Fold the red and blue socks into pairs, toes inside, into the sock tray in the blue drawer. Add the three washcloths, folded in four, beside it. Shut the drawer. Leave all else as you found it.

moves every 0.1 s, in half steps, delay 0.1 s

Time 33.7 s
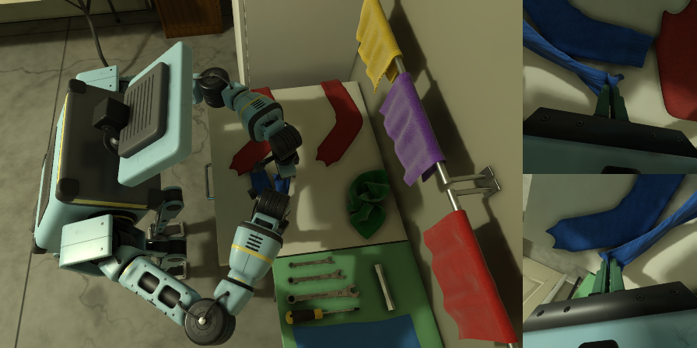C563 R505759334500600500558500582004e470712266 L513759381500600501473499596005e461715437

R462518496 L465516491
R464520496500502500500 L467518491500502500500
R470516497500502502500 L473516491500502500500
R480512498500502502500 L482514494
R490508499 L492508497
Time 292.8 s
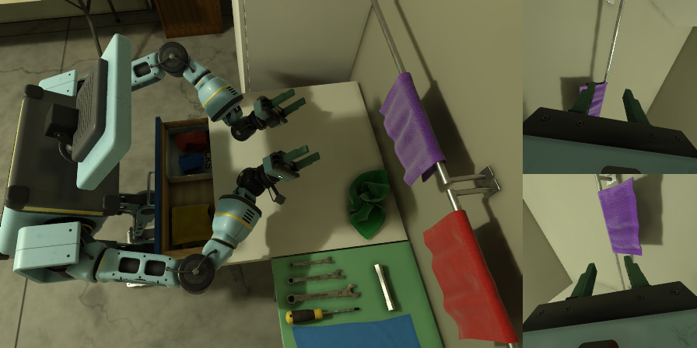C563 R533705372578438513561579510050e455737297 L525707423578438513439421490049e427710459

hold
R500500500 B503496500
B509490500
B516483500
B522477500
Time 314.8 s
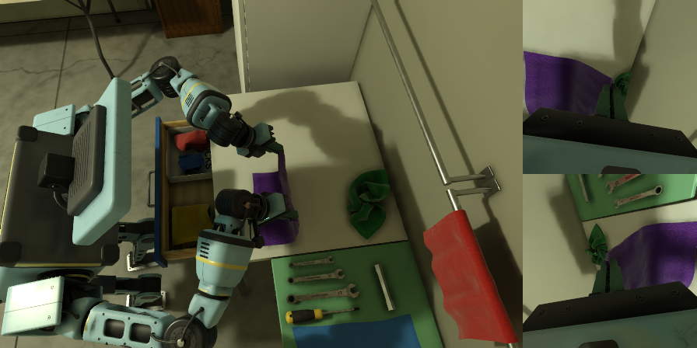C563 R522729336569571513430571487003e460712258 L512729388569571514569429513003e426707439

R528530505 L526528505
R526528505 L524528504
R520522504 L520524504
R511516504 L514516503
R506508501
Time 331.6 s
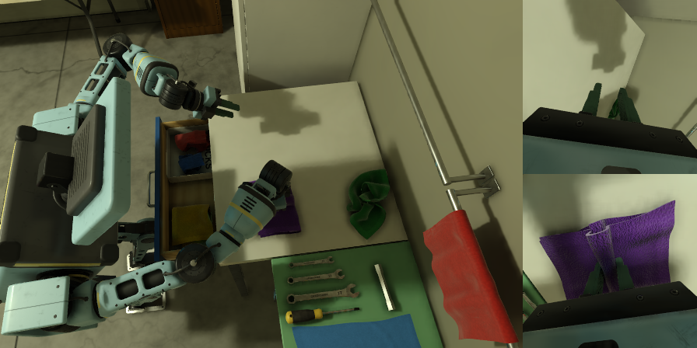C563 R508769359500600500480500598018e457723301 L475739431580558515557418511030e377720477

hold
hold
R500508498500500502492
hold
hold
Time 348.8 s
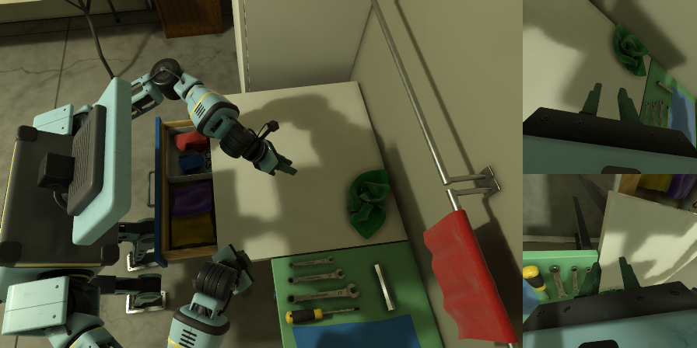C563 R487745309524588542444477580033e443721219 L521736377573568499532464412030e429703432

R541496475496496487500 L515508474535512498500
R541496477496496487500 L514508476535512498500
R540494479498498487500 L513508476535512496500
R538496479498498487500e493496493 L512508478535512496500
R538496479498496487500 L510510479535512496500
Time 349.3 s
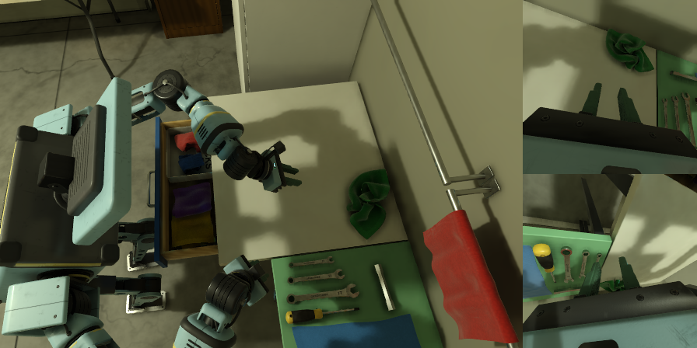C563 R499744301533585541439487578033e442722217 L525738369576564514520498402030e433701420

R538496479496496487500 L509510481535512498500
R538500481496496487500 L509512483535510498500
R540498483498496487500 L506512487535512496500
R538498482498498487500 L504514489533512498500
R529498487497498491500 L503512492527508499500
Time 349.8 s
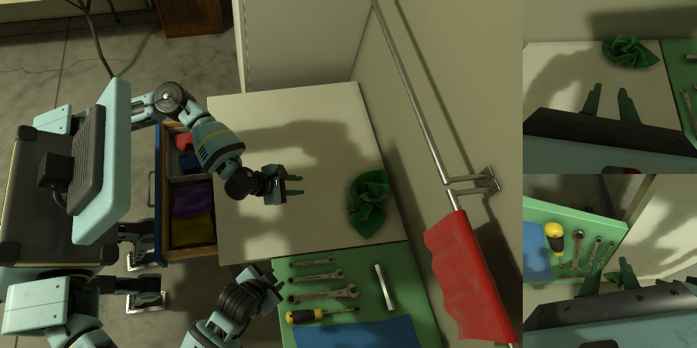C563 R510743296541582540435496576033e441722216 L528741364579555525509530405030e435700409

R520500491499498494500 L503508494518506499500
L500504498510504500500
L500502500
hold
R500500500
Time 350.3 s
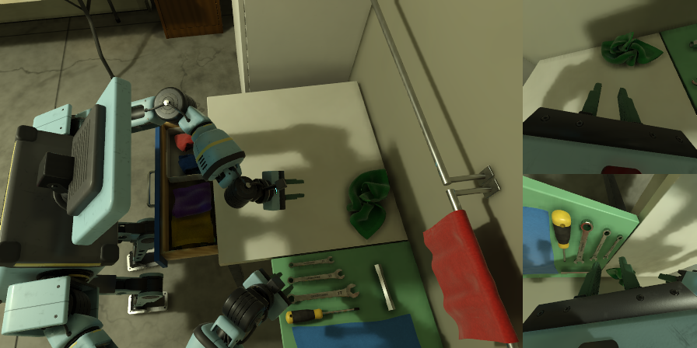C563 R514743294545580540434500575033e441722216 L528743363581551529505544410030e436701406

B501500500
B508496500
B520489500
B533482500
B544477500
B549474500
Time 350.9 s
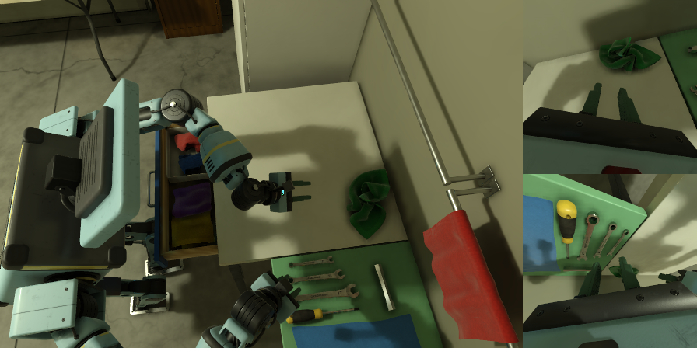C563 R522742291545580540434500575033e449722214 L536742361581551529505544410030e444701403

B549474500
B544477500
B535482500
B521489500
hold
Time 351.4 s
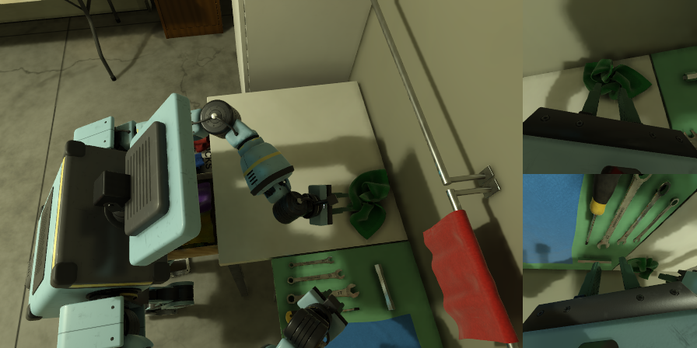C563 R549743283545580540434499575033e475722206 L563743352581551529505544410030e470701395

hold
hold
hold
hold
hold
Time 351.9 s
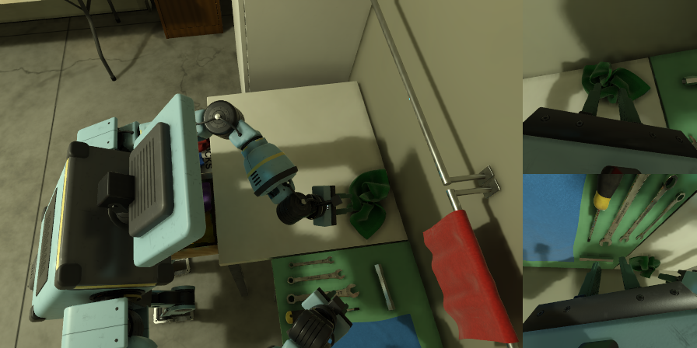C563 R550743283545580540434500575033e477722205 L564743352581551529505544410030e472701395

hold
L509506504500500500497
L521514506
L531520510
L537522511
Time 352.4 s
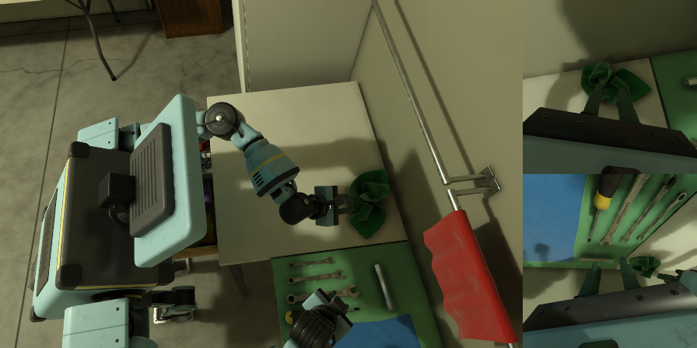C563 R550743282545580540434500575033e477722205 L566744353581551529505544410027e472702394

L538524513
L535522510
L531518510
L527516509
L525516509
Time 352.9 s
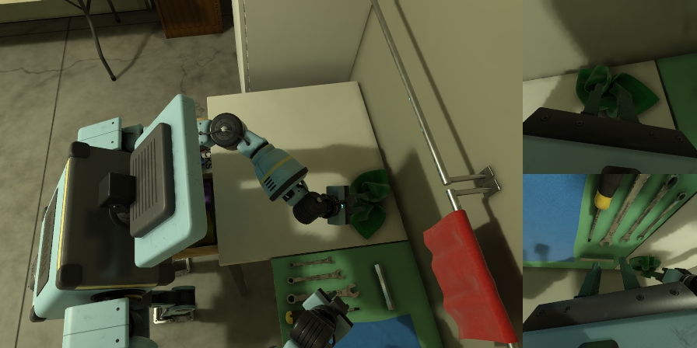C563 R550743282545580540434500575033e477722205 L576750356581551529505544410027e474709390

L523514508
L521514508
L517510505
L513508504
L508504503
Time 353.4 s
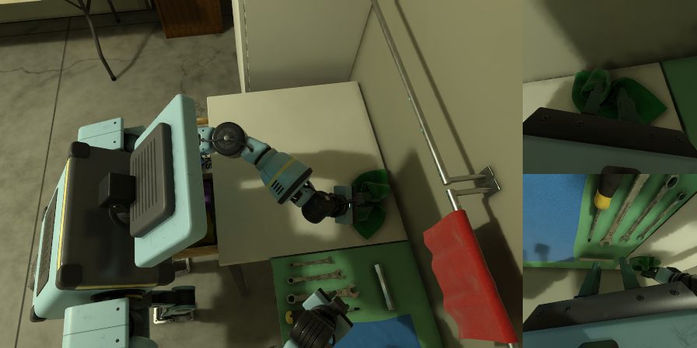C563 R550743282545580540434500575033e477722205 L582754358581551529505544410027e475714386

L504502501
hold
hold
hold
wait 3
L498498502
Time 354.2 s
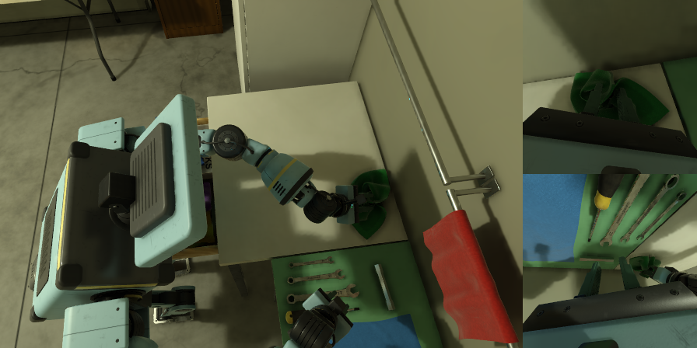C563 R550743282545580540434500575033e477722205 L583754358581551529505544410027e475715385

hold
hold
hold
L500502500500500500488
hold
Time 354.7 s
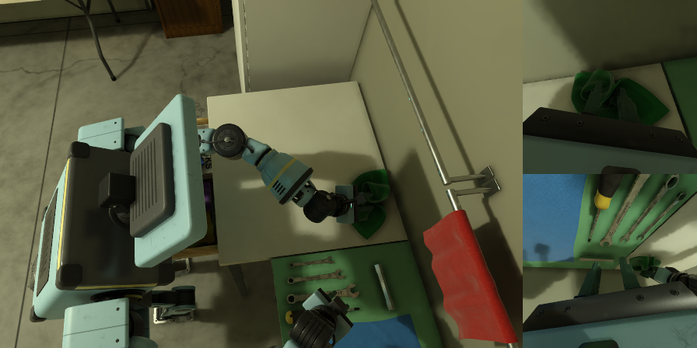C563 R550743282545580540434500575033e477722205 L583754358581551529505544410025e475715386

hold
hold
L500500500500500500485
hold
hold
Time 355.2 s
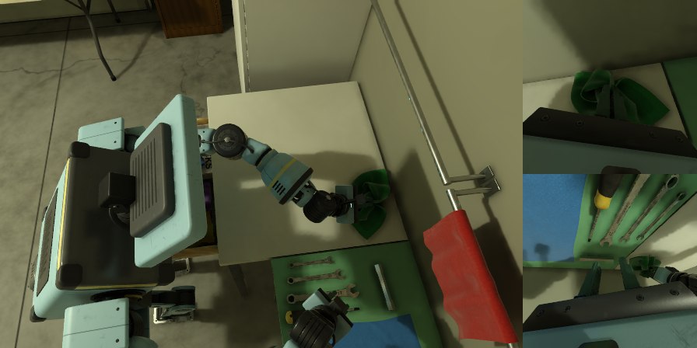C563 R550743282545580540434500575033e477722205 L583754358581551529505544410003e475715386

hold
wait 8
R502500502 L500496500494496499500
R504502503 L498494502488494498500
R507504505 L495492503482490497500
R509504508 L495488505476486496500
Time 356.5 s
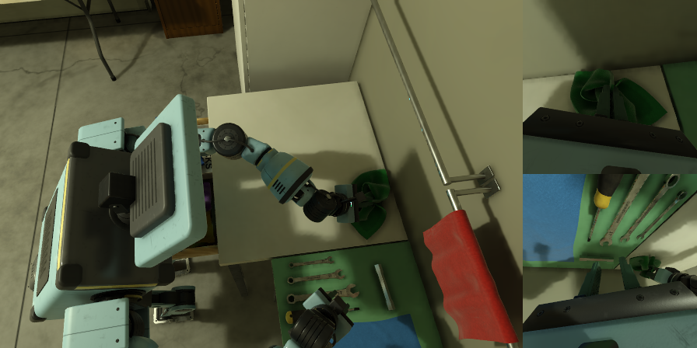C563 R551743283545580540434500575033e477722206 L582754358581551529507540409003e475715386

R510504510 L495488505472484495500
R510504512 L495488505472484495500
R512504512 L493490507472484495500e499492514
R512504512 L493490507472484495500e497486514
R512504514 L495490507472486495500e499492516
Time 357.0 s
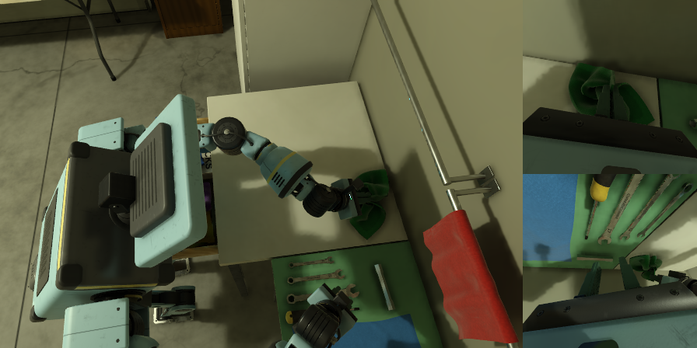C563 R554744286545580540434499575033e480723208 L581750360579555527523514404003e475713390

R511506516 L495490505472486495500
R512506514 L494492509472484495500
R511506516 L494492509473484493500
R511506518 L495492507475484493500
R513506517 L494492509474484495500
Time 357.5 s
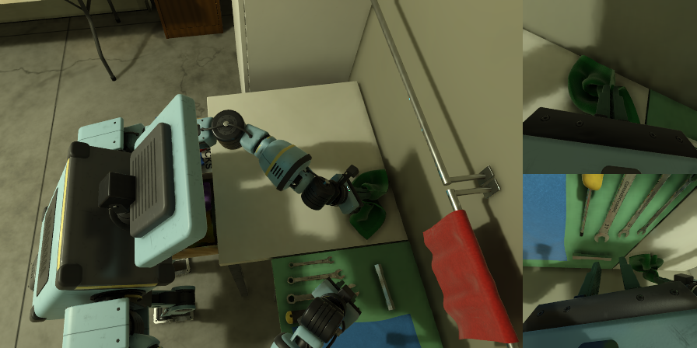C563 R556746289545580540434500575033e483723212 L579748362579557524535491407003e474712395

R513506517 L494494509472486495500
R513506519 L494496509472486495500
R513506521 L494496509472484495500
R513506521 L494496509472484495500
R515508519 L496496511472484495500
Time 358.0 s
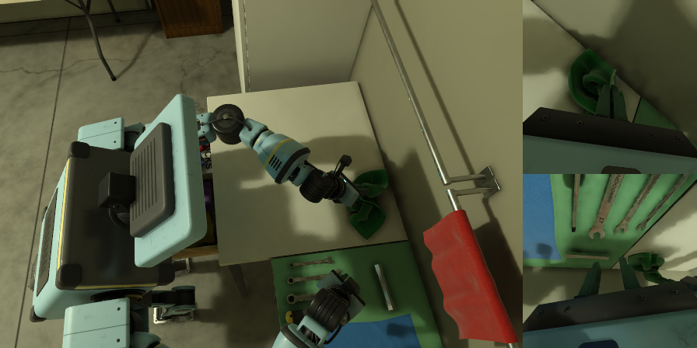C563 R560747295545580540434500575033e486724217 L577747364578559521548465420003e474713400

R514508521 L496496509472484495500
R514508523 L494496511474484495500e497500518
R514508525 L494498511475486493500e496500522
R516508525 L494498511473486493500e493500525
R515508527 L496498513472486495500e496506522
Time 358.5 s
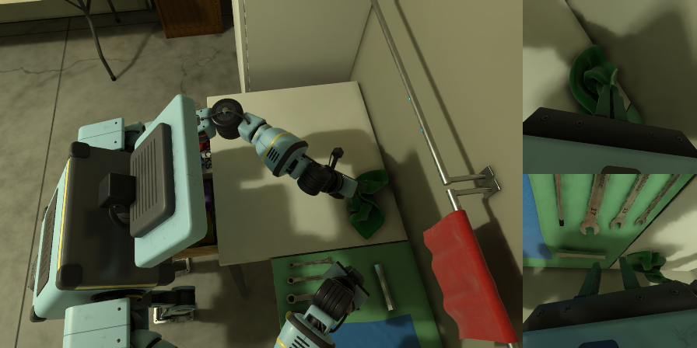C563 R564750301545580540434499575033e489725223 L576746367578560517556445438003e473714405

R515508529 L496496513472484495500
R515508529 L494498513472484495500
R517510531 L494498513474484495500
R517510531 L495496515474486495500
R516510533 L495498515472486495500
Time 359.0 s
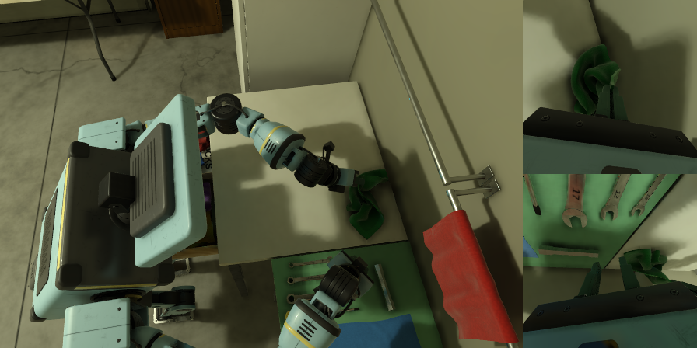C563 R568752309545580540434499575033e493725231 L575745371579560513560429462003e471716411

R518510534 L495498517472484495500
R518510536 L495498515473484493500
R518510536e510496536 L495498515473484493500
R518510536e509494538 L495500517472486495500
R518510536 L495498517474486495500
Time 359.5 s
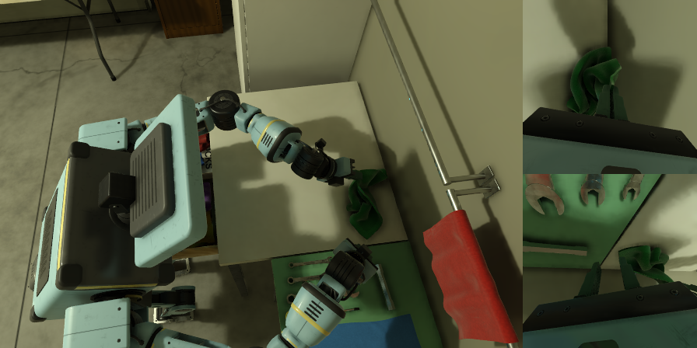C563 R573755317545580540434499575033e496726241 L573745375580559510559421487003e469719417

R513508531 L496498513480488496500
R509508520 L496500509486492497500
R506502509 L499500504492496499500
hold
L500500500
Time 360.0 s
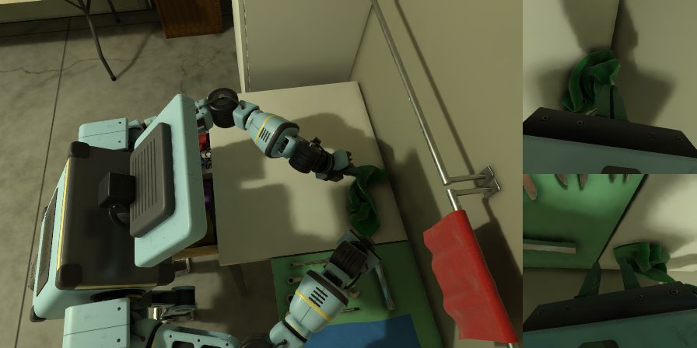C563 R576757324545580540434500575033e497726248 L572744378581558508557418506003e467722421

hold
R500502502500500498495
R504504511
R508506522
R512510537
R514514543500502500500
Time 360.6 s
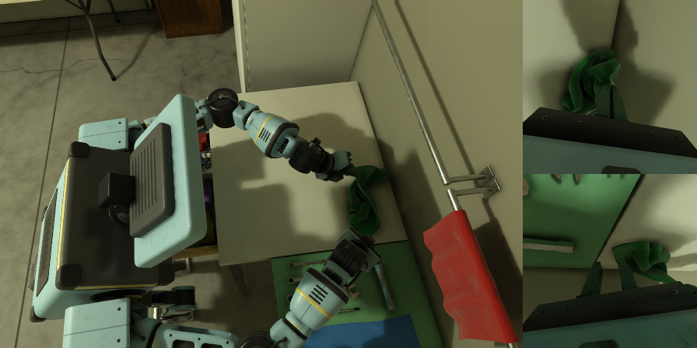C563 R577757326545580540434500575028e498726251 L572744378581558508557418505003e467722421

R514516543500504500500
R512514537
R511516526
R511516520500502498500
R508518514
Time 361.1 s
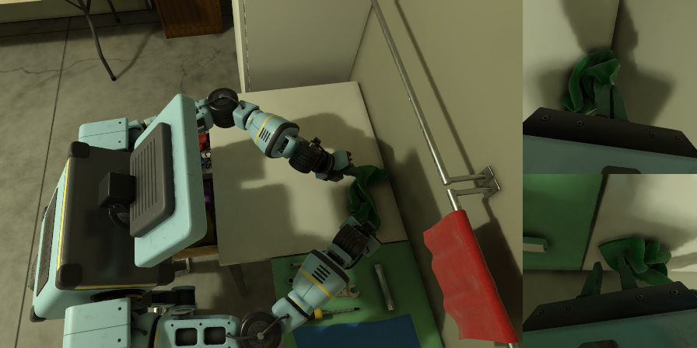C563 R580761336546580539435500576028e498727263 L572744378581558508557418505003e467722421

R507518507498502500500
R505520505
R503520505500500500500
R504516503
R502510500
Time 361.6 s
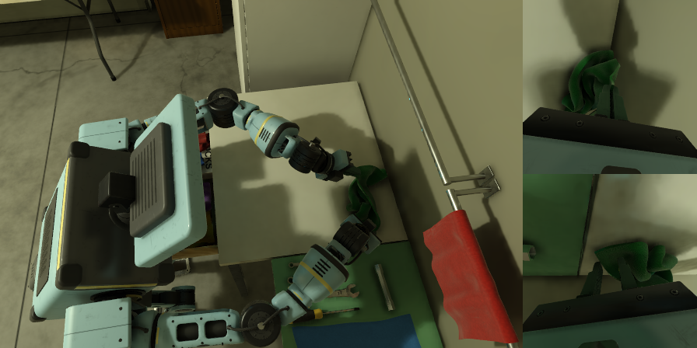C563 R582766339547580538436501577028e498729268 L572744378581558508557418505003e467722421

hold
hold
hold
R500504502
R497506504
hold
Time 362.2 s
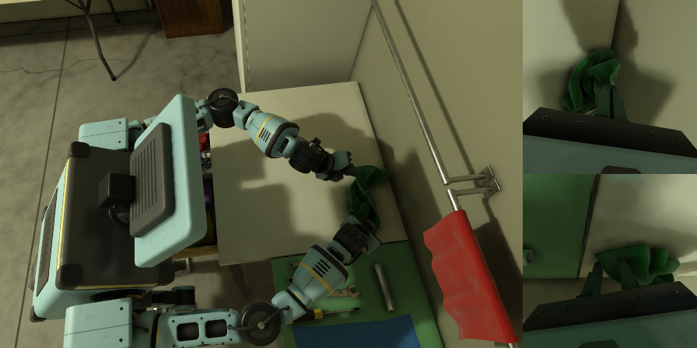C563 R582768339547580538436500577028e498730268 L572744378581558508557418505003e467722421

hold
R500500500
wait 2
R500504500
R500506500
R500508500
R500508500
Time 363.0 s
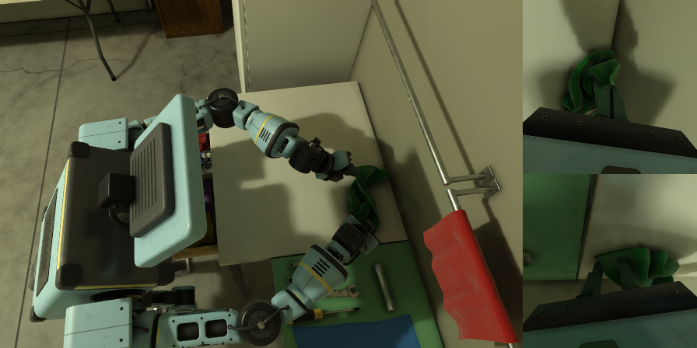C563 R582769339547580538436500577028e498730268 L572744378581558508557418505003e467722421

hold
R500508500
hold
R500508500500500502496
hold
R502508498498500500496
R503508496
R503510494500500500497
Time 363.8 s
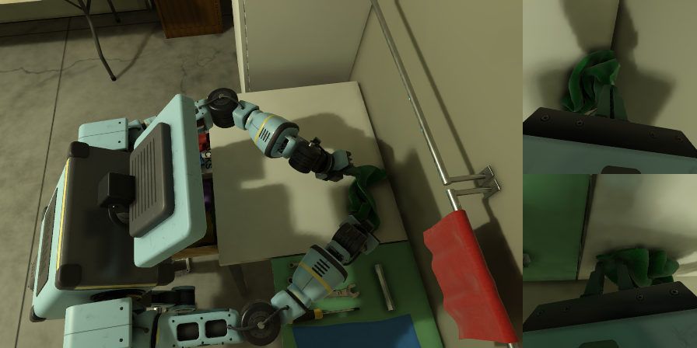C563 R582769339547579539436500577021e498731268 L572744378581558508557418505003e467722421

R505510495
R505508495498500502497
R505508495
R503508494498502502496
R503508494
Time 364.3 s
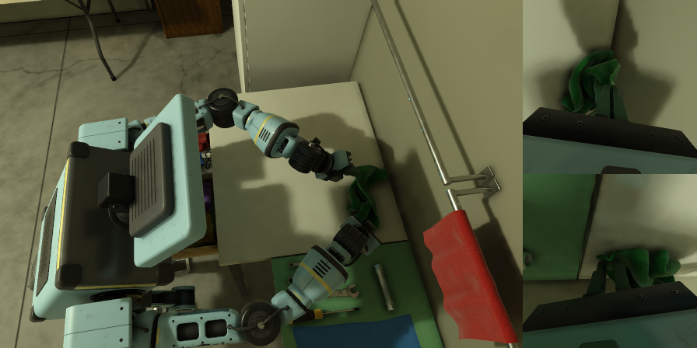C563 R583769339547579539436500577015e498731268 L572744378581558508557418505003e467722421

R503508494500500500494
R505508493500500500494
R506508491
hold
R503510496
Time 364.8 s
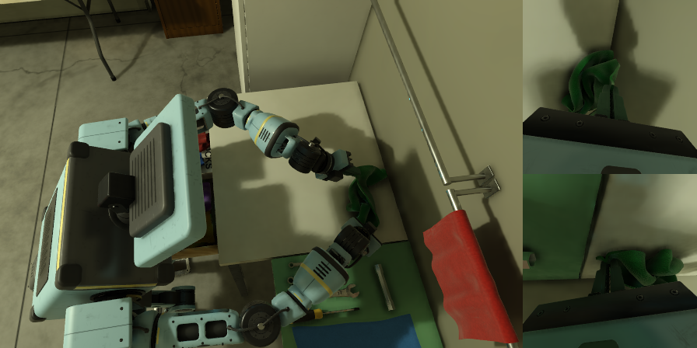C563 R583769338547579539436500577004e498731268 L572744378581558508557418505003e467722421

hold
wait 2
R500502498496498499500 L500498500
R500496498494494497500 L500494502
R498484500493492495500 L497488504500498500500
R496474501493490493500 L495484503
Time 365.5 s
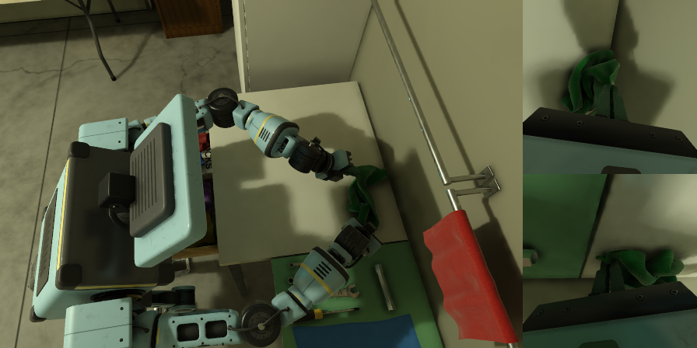C563 R583768337547579538435502576004e498730267 L572744378581558508557418505003e467721421

R495468503492488490500 L495482503
R496468501492488490500 L495484505498498500500
R496468501492488490500 L495484505e497486506
R496470501494488491500 L495484503
R496470501494488491500 L495482503
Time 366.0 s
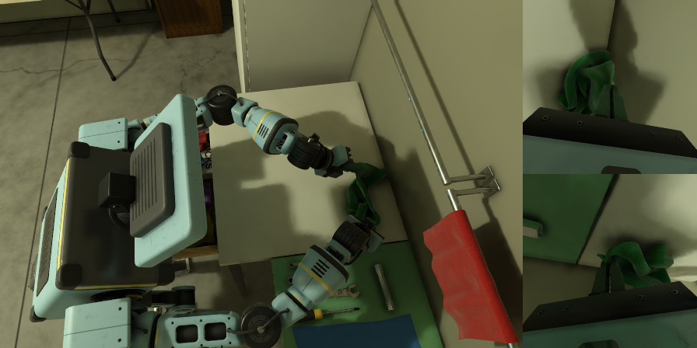C563 R582761338550578538428513568004e498727266 L571739379581558509557418507003e467719422

R496470501494490491500 L495484503500498500500
R496478501493492493500 L497486504
R498486502495494495500 L500492502
R500492500 L500496502
R500496500500498498500
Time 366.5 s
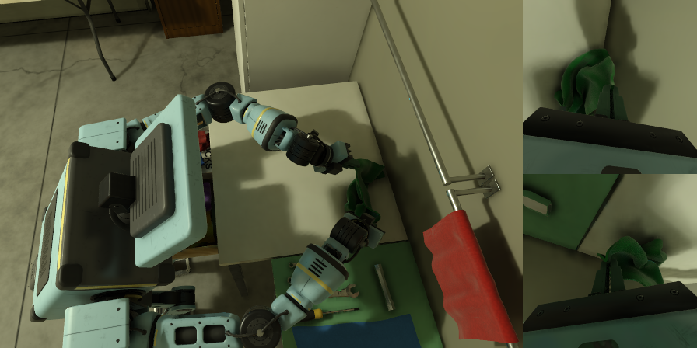C563 R581754338552577538424522561004e498724264 L570736380581557509557418507003e466717423

hold
hold
hold
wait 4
R498492502498498498500 L498494500
R494482501495494495500 L493486503
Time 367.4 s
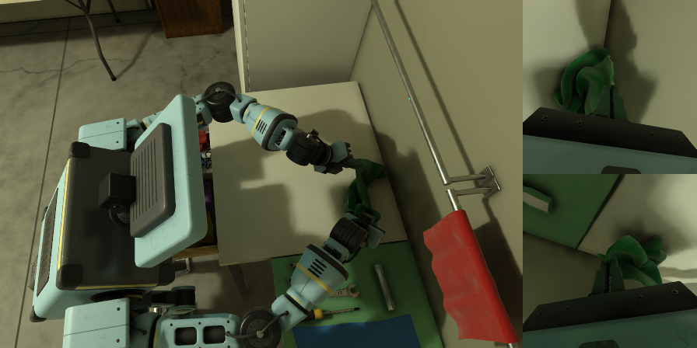C563 R581754338552576538423523560004e498724263 L570735380581557510557418507003e466717423

R488470500493490493500 L489478504
R486464499494488491500 L487474506500498502500
R484462499494488489500e501478482 L485472505
R484462499494488489500e500476480 L485470505
R482460501492488490500 L485470505
